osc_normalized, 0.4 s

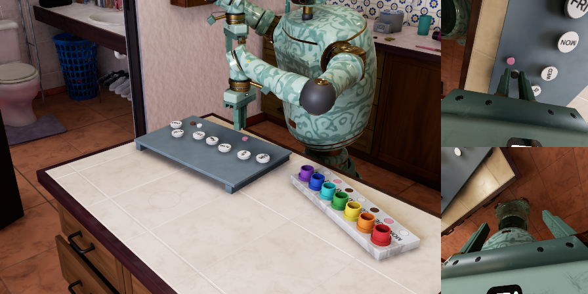R 355 -97 224, 0 0 -100, 0 -100 0, 110. L 450 188 89, 0 -1 -100, 84 55 -1, 18. Base. Camera 974 1478 701, -30 -84 -44, -94 34 -1

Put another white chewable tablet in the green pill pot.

[0.000, 0.000, 0.000, 0.000, 0.000, 0.000, -1.00, -0.133, 0.575, 0.069, 0.000, 0.000, 0.000, 0.72, 0.000, 0.000, 0.000]
